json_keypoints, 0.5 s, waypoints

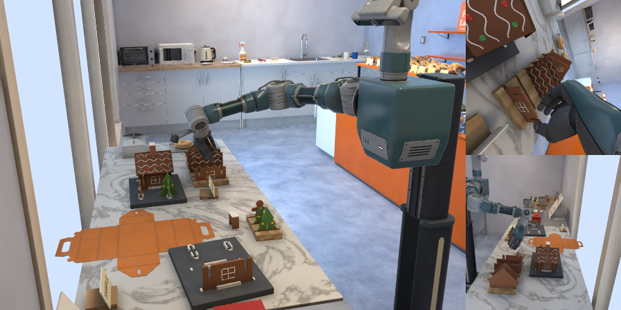R 465 -561 121, -45 -5 -89, 16 -99 -3, 18, tips 15 30 124, 21 63 125, 4 63 125, -13 64 122, -27 65 110. Base. Camera 730 1060 630, -21 -93 -29, -97 22 -2
{"arm": {"points": [518.8, -555.4, 227.5, 461.7, -542.2, 121.1, 467.7, -579.7, 120.0], "thumb": [14.9, 30.2, 124.1], "index": [21.3, 63.0, 125.4], "middle": [3.6, 63.4, 125.2], "ring": [-12.5, 64.1, 121.8], "little": [-27.3, 65.4, 109.5]}, "base": [0.0, 0.0, 0.000]}

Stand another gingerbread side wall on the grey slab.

{"arm": {"points": [516.0, -589.2, 221.7, 460.8, -569.9, 115.2, 462.2, -608.3, 114.4], "thumb": [14.9, 30.3, 124.1], "middle": [3.6, 63.5, 125.1], "ring": [-12.6, 64.3, 121.9], "little": [-27.3, 65.5, 109.5]}, "base": [-0.1, -0.1, 0.000]}
